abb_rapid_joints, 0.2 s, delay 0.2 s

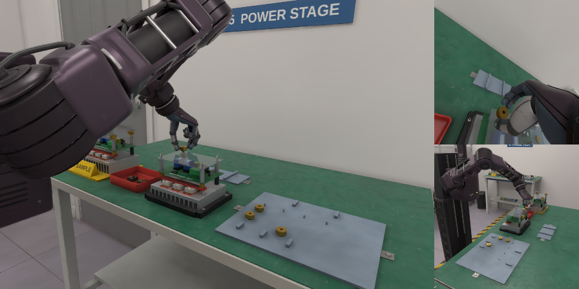R joints 122 4 -124 97 83 -69 113, 520 38 128, 0 0 -100, 94 -35 0, 27, tips 13 19 104, 19 59 105, 6 58 105, -8 34 52, -18 34 46. Torso joints 565. Base. Camera -59 -476 324, 80 55 -24, 57 -82 2
MoveAbsJ [121.8,3.5,-123.6,97.5,82.9,-69.3,113.2], vmax, fine, tool0;
g_MoveTo 26.8;
Set_thumb [12.8,19.2,104.4];
Set_index [19.4,58.7,105.5];
Set_middle [5.8,58.4,104.9];
Set_ring [-7.9,34.0,52.4];
Set_little [-18.0,33.7,46.0];
Set_torso [564.8];
Set_base [0.0,0.0,0.0];

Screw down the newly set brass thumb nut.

MoveAbsJ [115.3,20.7,-117.0,104.2,73.7,-47.0,66.2], vmax, fine, tool0;
g_MoveTo 26.0;
Set_thumb [12.9,20.1,104.5];
Set_index [19.4,58.3,105.5];
Set_middle [5.0,58.6,104.8];
Set_ring [-8.0,34.1,54.5];
Set_little [-18.0,33.7,47.2];
Set_torso [565.6];
